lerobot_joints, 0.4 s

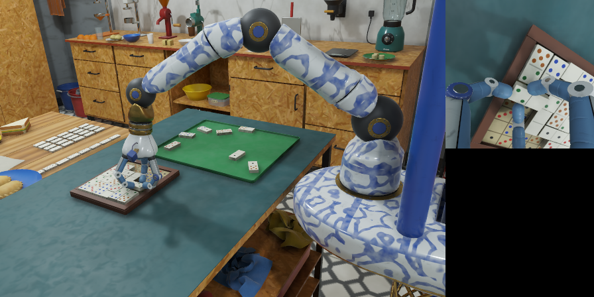R joints -19 47 7 75 5 52 19, 582 275 29, 2 19 -98, 100 3 3, 26, tips 0 -20 131, 20 9 133, -20 9 133. Torso joints 512. Base. Camera -110 892 546, 51 -75 -42, -84 -54 -5
{"j1.pos": -19.4, "j2.pos": 46.8, "j3.pos": 7.3, "j4.pos": 75.4, "j5.pos": 5.0, "j6.pos": 52.3, "j7.pos": 19.3, "grip.pos": 19, "thumb_x.pos": 0.0, "thumb_y.pos": -19.9, "thumb_z.pos": 130.6, "index_x.pos": 20.0, "index_y.pos": 8.7, "index_z.pos": 132.6, "middle_x.pos": -20.0, "middle_y.pos": 9.2, "middle_z.pos": 132.5, "t1.pos": 512.0, "forward.pos": 0.0, "left.pos": 0.0, "turn_left.pos": 0.0}

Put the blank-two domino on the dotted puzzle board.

{"j1.pos": -19.4, "j2.pos": 47.7, "j3.pos": 7.3, "j4.pos": 74.9, "j5.pos": 5.0, "j6.pos": 51.9, "j7.pos": 19.2, "grip.pos": 8, "thumb_x.pos": 0.0, "thumb_y.pos": -20.6, "thumb_z.pos": 130.6, "index_x.pos": 14.0, "index_y.pos": 7.7, "index_z.pos": 129.5, "middle_x.pos": -14.6, "middle_y.pos": 9.0, "middle_z.pos": 129.5, "t1.pos": 512.0, "forward.pos": 0.1, "left.pos": -0.1, "turn_left.pos": 0.0}
